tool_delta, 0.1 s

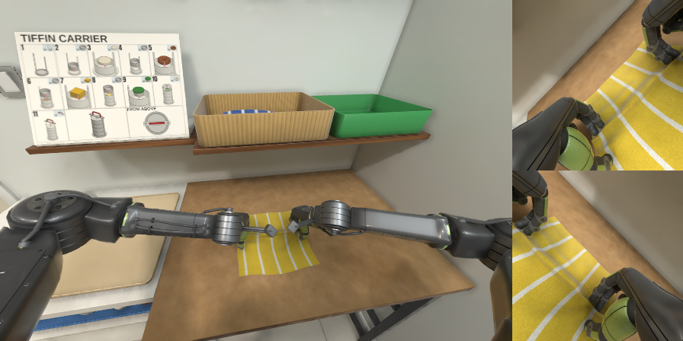R 148 523 380, 1 100 1, -30 -1 95, 22, tips 14 22 124, 24 61 125, 7 56 126, -10 40 66, -21 39 60. L -46 523 353, -1 100 1, -8 1 -100, 37, tips 15 -15 124, 23 -70 125, 7 -64 125, -10 -40 66, -22 -39 59. Base. Head -9 34. Camera 1318, 0 57 82, 100 0 0

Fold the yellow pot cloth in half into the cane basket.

R500498505501500500497t501501500i500500500m500494500r500500500l501500500 L499502505499500500498t500499501i500500500m499500500r500500500l501500500 B500500500
